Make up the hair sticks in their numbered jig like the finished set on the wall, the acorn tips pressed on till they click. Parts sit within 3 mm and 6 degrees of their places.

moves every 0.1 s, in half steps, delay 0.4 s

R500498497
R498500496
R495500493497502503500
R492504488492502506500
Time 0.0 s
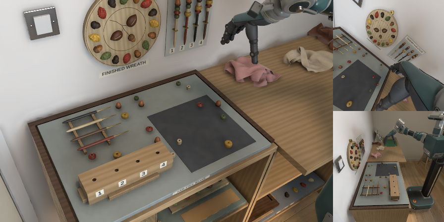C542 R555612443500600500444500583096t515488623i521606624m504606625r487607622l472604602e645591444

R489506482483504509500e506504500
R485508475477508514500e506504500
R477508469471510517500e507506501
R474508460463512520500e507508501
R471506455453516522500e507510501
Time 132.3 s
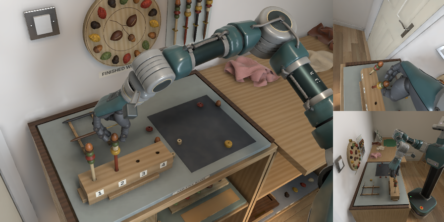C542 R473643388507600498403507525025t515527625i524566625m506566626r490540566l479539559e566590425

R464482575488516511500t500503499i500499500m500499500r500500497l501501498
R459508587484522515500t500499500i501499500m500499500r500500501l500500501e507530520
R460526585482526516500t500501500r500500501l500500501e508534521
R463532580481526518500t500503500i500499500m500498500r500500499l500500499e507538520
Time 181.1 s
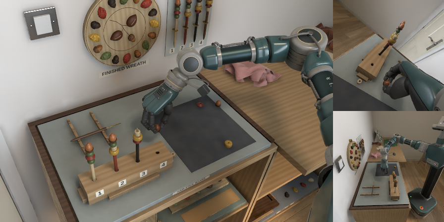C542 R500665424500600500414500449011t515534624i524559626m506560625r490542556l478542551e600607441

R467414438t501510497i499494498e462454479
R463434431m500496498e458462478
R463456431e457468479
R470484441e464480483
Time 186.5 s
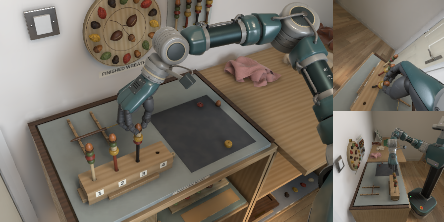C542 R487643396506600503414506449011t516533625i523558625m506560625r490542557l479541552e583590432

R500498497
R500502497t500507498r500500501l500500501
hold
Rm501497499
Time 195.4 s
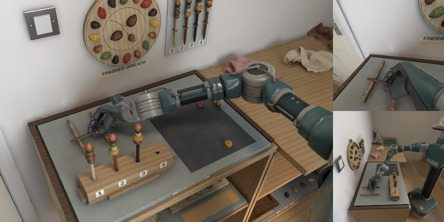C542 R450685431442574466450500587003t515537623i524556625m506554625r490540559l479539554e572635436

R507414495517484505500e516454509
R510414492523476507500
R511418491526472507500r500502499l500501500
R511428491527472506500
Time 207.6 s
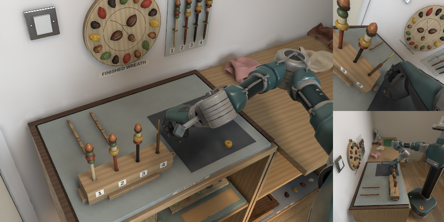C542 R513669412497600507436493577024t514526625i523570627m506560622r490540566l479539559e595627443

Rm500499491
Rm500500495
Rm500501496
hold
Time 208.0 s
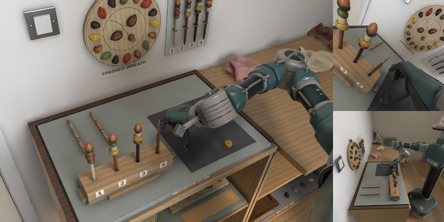C542 R513669412497600507436493577068t515490624i516604624m506544580r490540566l479539559e595627443

hold
hold
hold
R500504497t500506502i500494502
R500506497t500513502i500487502
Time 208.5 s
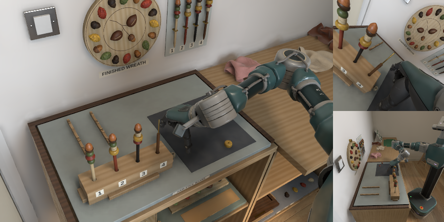C542 R513669412497600507436493577072t515488623i515606624m506544575r490540566l479539559e595627443

R500510497499502499500t500517501i500483501
R500510497499504499500
R500512497499506499500t500509500i500490500
R500510497497506500500t500510500i500489500
R501510499497506500500t500514500i500487500
R501510499497506500500i500488500
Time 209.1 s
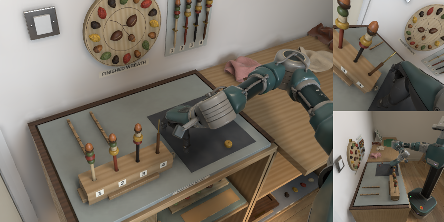C542 R513670412498600506437494577050t515502625i515590626m506544575r490540566l479539559e594628443

R500510497499508499500t500510500i500488500
R500510497499508499500t500509500i500490500
R500510497497506497500t500509500i500495500
R501510499496506499500t500500499i500497500m500500499e499496499
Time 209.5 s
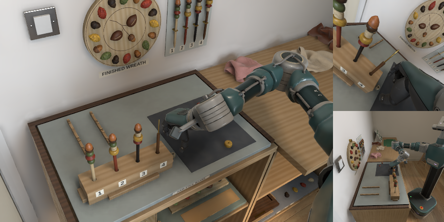C542 R513672412498600504440495580030t515515625i515577625m506544575r490540566l479539559e594629442

R501510499497506500500t500504499i500492499m500500498r500500499l500500499e499496499
R500510497499506499500t500502500i500499500m500500499r500500501l500499500e496502499
R500510497499504499500t500504500i500497499r499500500
R500508497499504499500t500499500i500503500m500500501r500500501l500500501
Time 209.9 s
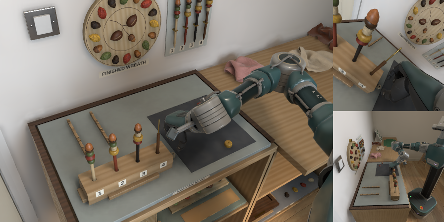C542 R513675412499600502444498583014t515526625i516567625m506544575r490540566l479539559e592630442

R501508499499504501500t499501500i499502500
R501506499499504501500
R501506499
R500506497
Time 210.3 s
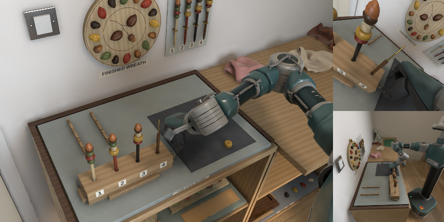C542 R513677412500600501447499585010t515528624i516563625m506544573r490540566l479539559e591630442

R500504497
hold
hold
R501514499
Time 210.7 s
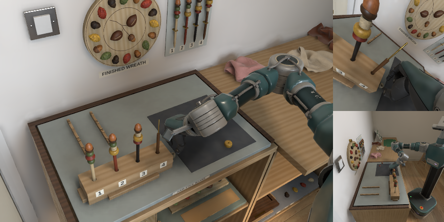C542 R513679412500600500449500586011t515528624i515565625m506544574r490540566l479539560e591631442

R501530499
R503536497
R501528496t500502500i500498500
R501520496t500504500i500496500
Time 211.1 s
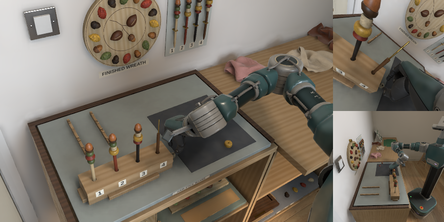C542 R513680412500600500449500586011t515529624i515565625m506544574r490540566l479539560e592632442

R500512497t500504500
Rt500504500i500496500
Rt500504500i500496500
R500502497t500504500i500496500
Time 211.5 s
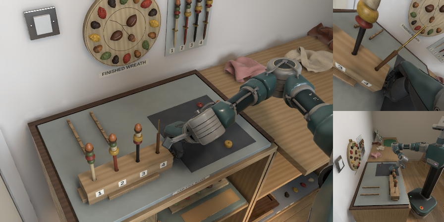C542 R513686412500600500449500586008t515530624i515563625m506544574r490540566l479539560e592635442

Rt501502499i501497499r500500499l500500499
Rt501506498i501493498m500500497r500500497l500500497
Rl501500497
Rt500508498i501492498m500500497r500500497
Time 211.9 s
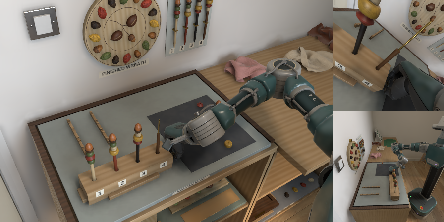C542 R513687412499600500449500586004t515533625i515561626m506544574r490540566l479539560e592635442

Rm500500497r500500497l501501498
Rm500500497r500500497l500500498
Rm500500497r500500497l500500498
Rt501507498m500500497r500500497l500500498
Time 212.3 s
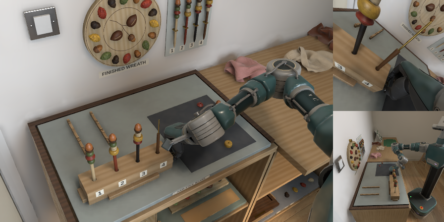C542 R513687412499600500449500586003t515533624i516560626m506544571r490540563l479539557e592635442

hold
Rm500500497r500501498l500501498
R503498497
R503490497
R509478505t501505499i501494498r499501499l500501499
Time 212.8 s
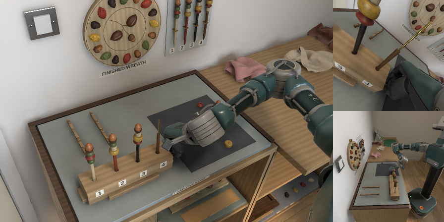C542 R513687412499600500449500586003t515534624i516560626m506544567r490540559l479540554e592635442

R518468516t501504499i501496498r499501500l500500501
R540474539m500500501r500501501
R561488558501502499500i500496499m500500502r500500502
R570502566l501500501e606486502
R564506561e600482497
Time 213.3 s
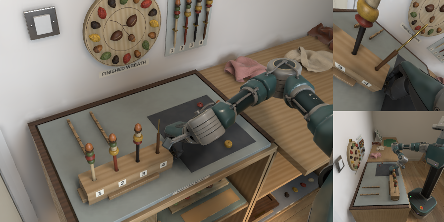C542 R514684413500600500449500586004t515533624i516560625m506544565r490541558l478541552e594633442

R550504549
R537504536
R521502519
R507500507
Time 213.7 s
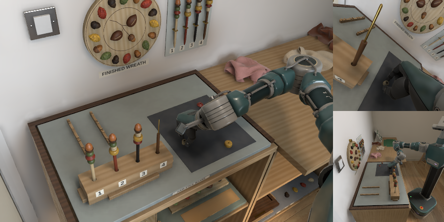C542 R525682425500600500450500586004t515534624i515560626m507544567r490542560l479541554e614630443

R501498499
hold
hold
R500506497
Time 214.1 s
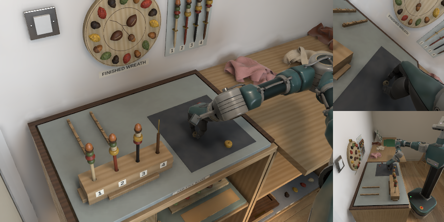C542 R532683431500600500450500586004t515534624i515560626m507544567r490542560l479541554e622629442

R500514497
R500516497
R500510497t500503499i501496499m500500501
R500504497500498500500t500501500i500499500
R500502497t500499500i500501500m500500499
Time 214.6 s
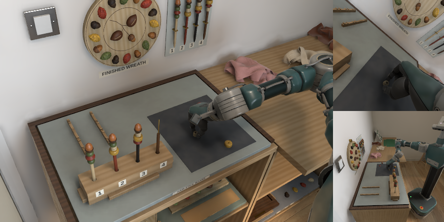C542 R532684432500600500450500586004t515534624i515560626m507544567r490542560l479541554e622630442

Rt500499500i500501500m500500499
Rt500498500i499502500
Rt500498500i499503500
Rt500495500i499507500m500500501r500500501l500500501
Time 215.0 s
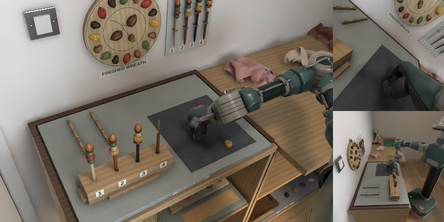C542 R532686431500600500449500586005t515533624i516561626m507544568r490542560l479541554e622630442

R501500499i499507500m500500502r500500502l500499502
Ri500507500r500500503l500499504
Rm500500502r500500503
R501488496m500500502l501499503
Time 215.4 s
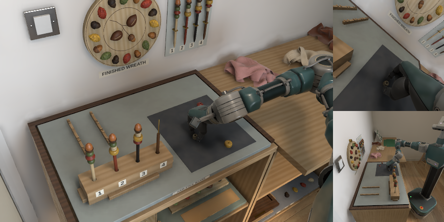C542 R532686431500600500449500586008t515531624i515562626m507544567r490542560l479541554e622630442

R501468496r500500502l500500502
R504456496i500499500m500500502l500500501
R510460495i500498500m499500502r500499501
R511474494i500497500r500499501
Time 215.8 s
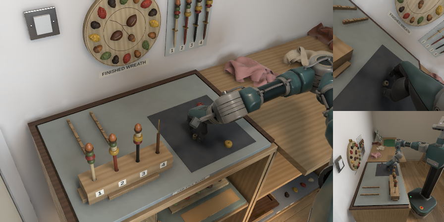C542 R532686432500600500449500586015t515527624i515569625m507544569r490541563l478540558e622630442

R507486495m500500502
Rm500500502
Rm500500502r500500501
hold
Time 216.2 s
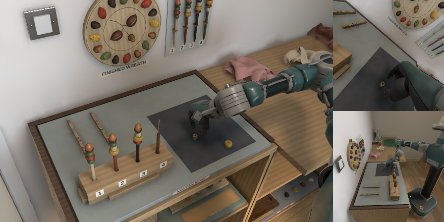C542 R533679431500600500449500586015t515527624i515569626m506544571r490541565l478539559e623628441

Rt500498500i500502500m500500501
Rt500491502i500511502m500501510
Rt500477502i501521502m498514535
Rt500468500i505529500m499537548
Rt501470497i507524498m498553539
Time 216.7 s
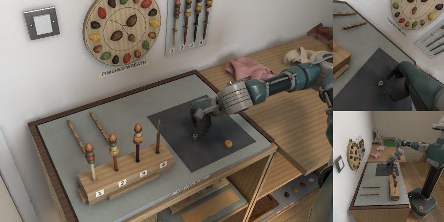C542 R534678431500600500449500586014t515526624i515568626m506544574r490540566l478539559e624628441

Ri506518496m502548518
Ri504509498m502530503
Rt500497499m502514500
hold
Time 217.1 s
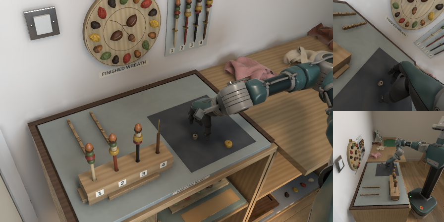C542 R534678431500600500449500586075t515496625i519597627m504575622r490540566l478539559e624628441

Rt500505501i501494501m500492500
Rt500511501i500487501m500489499
Rt500516501i500485501m500489500
Rt500513500i500488500m500490500
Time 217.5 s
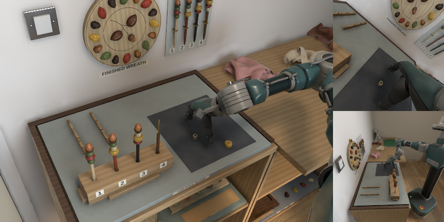C542 R534678431500600500449500586096t515488623i523606624m506606626r490540566l478539559e624628441

Rt500512500i500488500m500488500
Rt499513500i500488500m500488500
Rt500514500i500488500m500488500
Rt500512500i500488500m500488500
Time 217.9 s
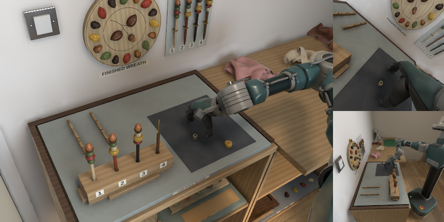C542 R534678431500600500449500586074t516503624i523590625m506593625r490540566l478539559e624628441

Rt500510500i500488500m500488500
Rt500509500i500489500m500488500
Rt500509500i500494500m500495500
Rt500503500i500496500m500495500
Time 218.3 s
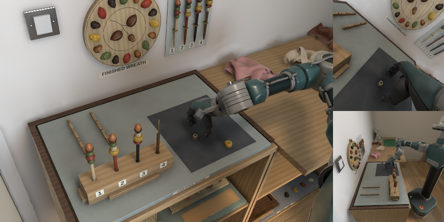C542 R534678431500600500449500586044t515518624i524575626m506578625r490540566l478539559e624628441

Rt500503500m500497500
Rt500502499i500497499m500497499r500500499
Rt500507499i500496499m500496499r500500497l501500498
Rt500501500i500500499m500499500r500499500l501500500
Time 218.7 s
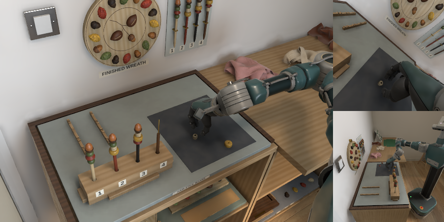C542 R534678431500600500449500586024t515527624i524565626m506568625r490540566l478539559e624628441

Rt500503500i500499500m500498500r500500499
Rt500498501i500503501m500501501r500500502
Rm500501500l500500501
hold
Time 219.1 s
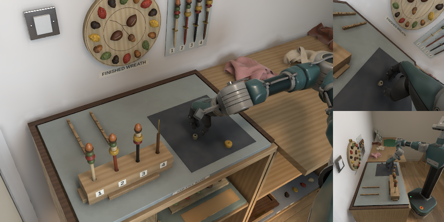C542 R534678431500600500449500586016t515532624i524562625m506563625r490540564l479539558e624628441

Rt500499500
hold
R500500497499500501500
hold
hold
R501498499
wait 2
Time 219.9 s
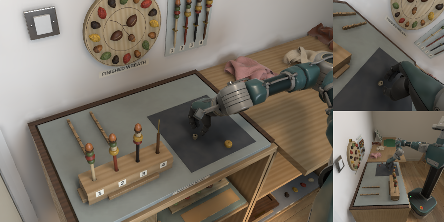C542 R533678431500600500449500586020t515529625i524564626m506564625r490540566l479539560e624628441

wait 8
R493516499
R487532499
R490538499500502500500
R497530497t500503500i500496500m500498500
R501522499t500506500i500494500m500496500
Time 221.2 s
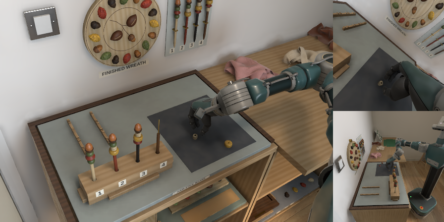C542 R533679431500600499449500586020t515529625i524564626m506564625r490540566l479539560e624629441

R500512497i500494500m500496500
R500504497t500505500i500494500m500495500
R500502497t500500499i500499499m500495500
Ri500499499m500495500
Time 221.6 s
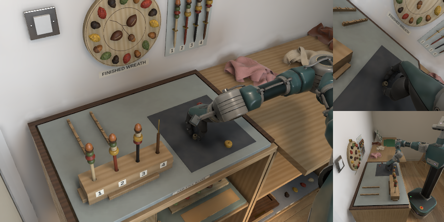C542 R532686431500600499450501586016t515532625i524561626m506563625r490540566l479539560e622631442

Rm500495500
Rt501505499i500496499m500500499r500500499
Rt501510498i499495499m500499499r500500498l500500498
Rt501515496i499493498m500498498r500500497
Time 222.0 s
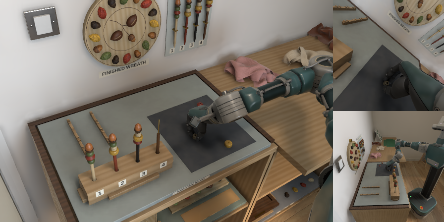C542 R532686431500600499450500586010t515533624i524559625m506557625r490540566l479539560e622631442

Rt501513496r500500497l501500497
Rt502511497m500496498r500500497
Rr500500497l501501497
R501500496r500500497
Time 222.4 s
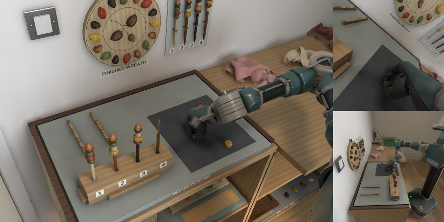C542 R532686431500600499450500586008t514535624i524558625m506557625r490540565l479539558e622631442

R501496496
R500488497i498493498r500500497l500500498
R500470497
R497448494501498499500
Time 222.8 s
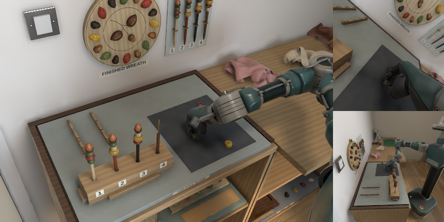C542 R532686431500600499450500586007t514535624i525558625m507556624r490540561l479540555e622631442

R489426488501490499500t503510497i498492497r500501498l500501498
R478408480500480500500e489472503
R466400469500474500500e476470505
R456400463500470500500r499501499l500501499e463470505
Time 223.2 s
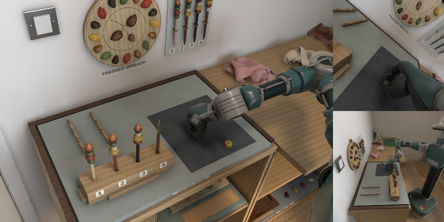C542 R532681431500600499449501586007t514535624i524558626m507556624r491540558l479540553e622630442

R447408457500466500500e452472505
R443414453500464500500
R439418448500466500500r500502499
R436424445499468501500
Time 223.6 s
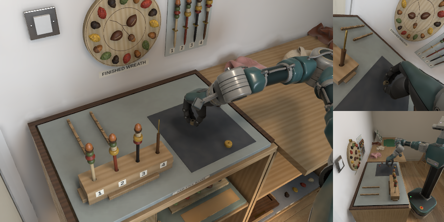C542 R525662426500600500436500577007t515535624i524558626m507556624r490541557l479541551e616624443

R436438445499472501500
R441452449500478500500
R448468456501486501500
R459482465
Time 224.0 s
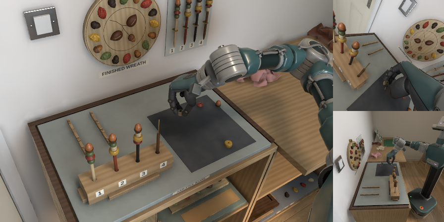C542 R513645416500600500419501559007t515535624i524558626m507556624r490543556l478542551e602618443

R476492478
hold
hold
hold
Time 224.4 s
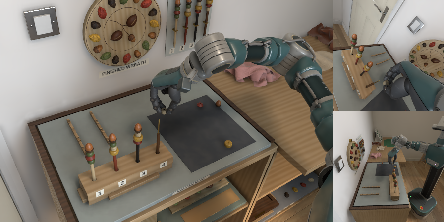C542 R502638408500600500413500549007t515535624i524558626m507556624r490543556l478542551e589615441

R502510491
R504518487
R502520489
R501514493
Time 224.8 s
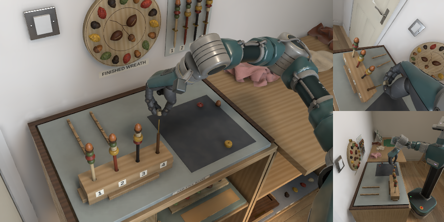C542 R501638407500600500413500550007t515535624i524558626m507556624r490543556l478542551e588614441

R500514497e509500502
R501516499e509502502
hold
hold
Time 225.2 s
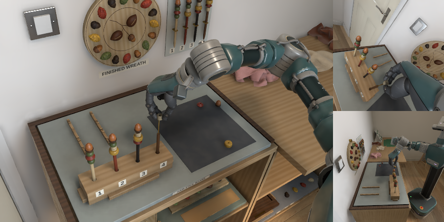C542 R501641405500600500413500550007t515535624i524558626m507556624r490543556l478542551e588616441

R500500497
hold
R501498496
hold
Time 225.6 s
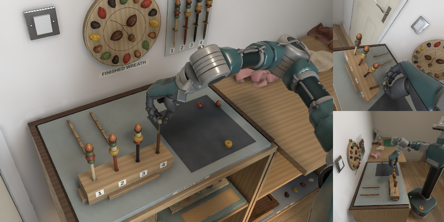C542 R501644405500600500413500550007t515535624i524558626m506556624r490543556l478542551e588616441

R501498496i498491497m500498499
hold
R501498496
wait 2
R501516496
R501534496
R501542496
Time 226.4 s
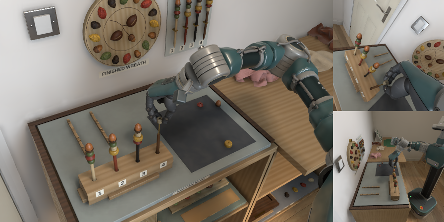C542 R502643405500600500413500550007t515535624i524558626m507556624r490543556l478542551e588616441

R500538497
R500534497
R501528496t502508498i498493498m500499500
R501516496t501503499i499498499
R501508496t500499500i500501500m500501500
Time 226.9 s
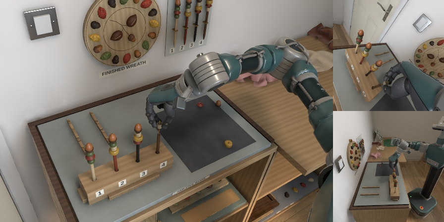C542 R501650405500600500413500550007t515535624i524558626m507556624r490543556l478542551e589619441

Rt500499500i500501500m500501500
Rt500498500i500502500m500502500
Rt500498500i500502500m500503500
Rt500496500i500504500m500504500
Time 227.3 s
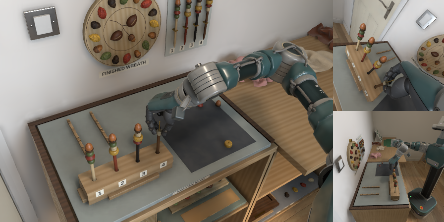C542 R501655405500600500413500550008t515535624i524559626m507556625r490543556l478542551e589621442

Rt500497500m500504500r500499501l500499501
Rm500503500r500499502l500500503
Rm500502500r500498506l501498505
R501486499i500500499r500499504l500499503
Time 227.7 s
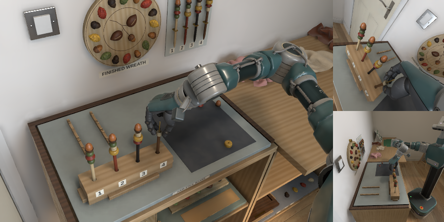C542 R501655404500600500413500550013t515532624i524562626m507559625r490543556l478542551e589621442

R501462499m500501500r500497504l501498505
R506452508m500501501r500498504
R517460526l501499503
R529484545l500500502
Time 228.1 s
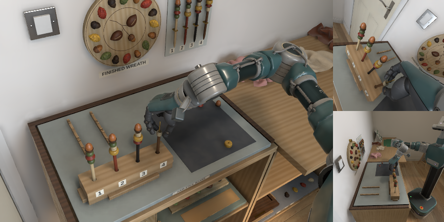C542 R502655405500600500413500550019t515530624i524564626m507563625r490541560l478541555e589621442

R535508554r500501501e566508508
R535522551r500501501e567512507
R529518542r500501501e558510504
R520510529r500501501
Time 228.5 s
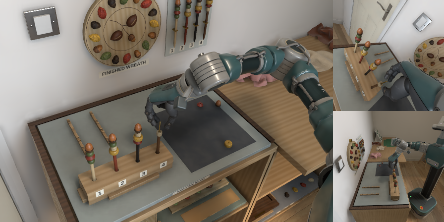C542 R503647408500600500413500550019t515530624i524564625m507564625r490539564l479539559e594619442

Rr500500501
hold
hold
hold
